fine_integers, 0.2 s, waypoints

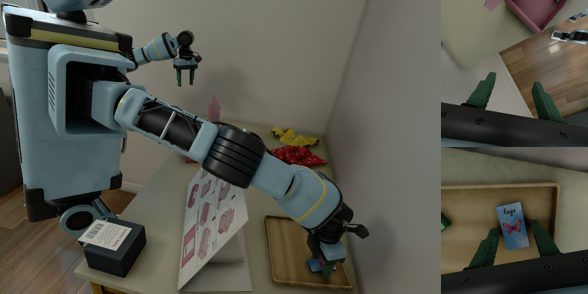R 421 -681 25, 14 -7 -99, -48 -88 0, 52. L 528 251 269, -2 -1 -100, -100 0 2, 58. Base. Camera -113 -838 652, 55 66 -51, 79 -61 7
42084,-68140,2527,29977,-7733,2417,5170,52821,25113,26856,22070,-22067,-197,5821,0,0,0

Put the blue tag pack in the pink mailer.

42079,-68100,1804,29978,-7734,2438,5170,52795,25135,26895,22075,-22068,-189,5821,-2,6,-1
